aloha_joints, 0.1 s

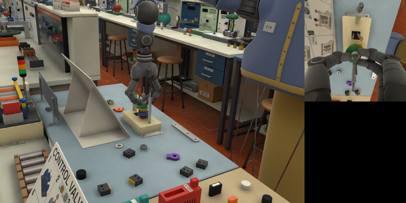R joints 109 39 -120 118 -68 5 -14, 667 -202 112, -1 0 -100, -100 0 1, 13, tips 0 -21 159, 15 15 160, -15 16 160. Torso joints 693. Base. Camera 1208 801 567, -47 -80 -37, -87 49 3
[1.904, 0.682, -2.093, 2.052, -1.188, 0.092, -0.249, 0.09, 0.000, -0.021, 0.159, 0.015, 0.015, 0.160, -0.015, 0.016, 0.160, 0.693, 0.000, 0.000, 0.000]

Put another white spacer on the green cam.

[1.904, 0.682, -2.093, 2.052, -1.188, 0.092, -0.249, 0.07, 0.000, -0.020, 0.159, 0.015, 0.014, 0.160, -0.015, 0.015, 0.160, 0.693, 0.000, 0.000, 0.000]
